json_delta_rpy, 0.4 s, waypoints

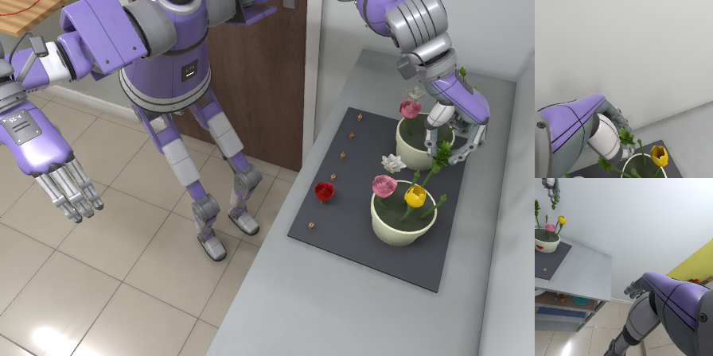R 390 -392 1196, 0 0 -100, 100 0 0, 96, tips 15 -12 123, 21 106 124, 4 106 125, -13 107 122. L 721 102 1150, 11 -22 -97, -87 -50 1, 18, tips 15 -28 124, 24 -60 126, 6 -61 125, -10 -43 55. Base. Camera 863 -381 1666, -48 36 -80, 65 76 -5

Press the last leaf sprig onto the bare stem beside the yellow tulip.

{"right": {"position": {"x": -0.1, "y": 0.0, "z": 0.0}, "rotation": {"roll": 0.1, "pitch": 0.0, "yaw": 0.0}}, "left": {"position": {"x": 31.1, "y": 1.7, "z": -15.8}, "rotation": {"roll": 0.2, "pitch": -0.7, "yaw": 0.3}, "grip": 0.04, "thumb": {"thumb_x": 2.0, "thumb_y": -13.8, "thumb_z": -4.0}, "index": {"index_x": -1.8, "index_y": 9.5, "index_z": -3.1}, "middle": {"middle_x": -0.2, "middle_y": 5.4, "middle_z": -2.0}, "ring": {"ring_x": 0.0, "ring_y": 0.0, "ring_z": -0.1}}, "base": {"forward": -0.1, "left": 0.1, "turn_left": 0.0}}
